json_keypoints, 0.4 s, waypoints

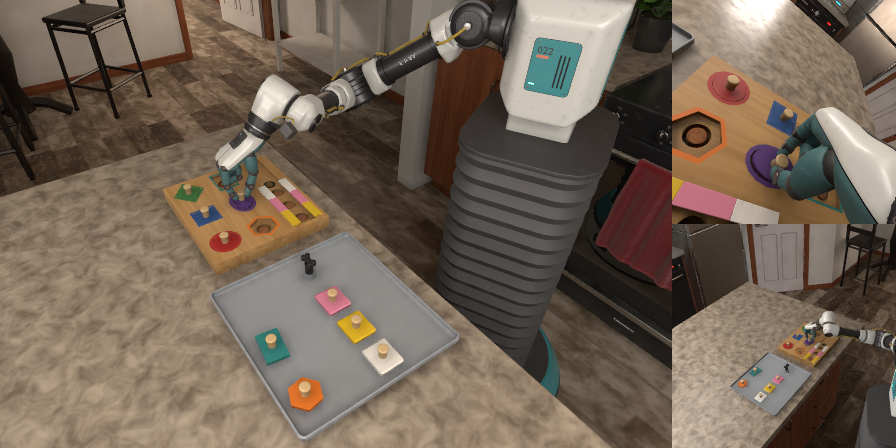R 476 -510 52, 5 0 -100, 85 -52 4, 2, tips 15 34 124, 16 58 125, 7 44 63, -10 42 56, -22 42 51. Base. Camera 1086 105 662, -66 -40 -64, -51 86 -1
{"arm": {"points": [470.2, -511.0, 171.8, 466.9, -504.7, 51.5, 485.7, -516.2, 52.4], "thumb": [15.1, 34.2, 123.7], "index": [15.8, 58.4, 125.0], "middle": [6.7, 44.1, 63.3], "ring": [-10.3, 41.9, 56.0], "little": [-21.9, 41.9, 51.0]}, "base": [0.0, 0.0, 0.000]}

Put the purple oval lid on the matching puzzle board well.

{"arm": {"points": [470.4, -510.6, 164.9, 468.0, -504.8, 44.7, 485.1, -515.2, 45.5], "thumb": [16.1, 42.8, 121.3], "index": [17.8, 49.4, 121.8], "middle": [6.6, 44.1, 63.2], "ring": [-10.5, 42.1, 55.9], "little": [-21.4, 41.9, 50.9]}}
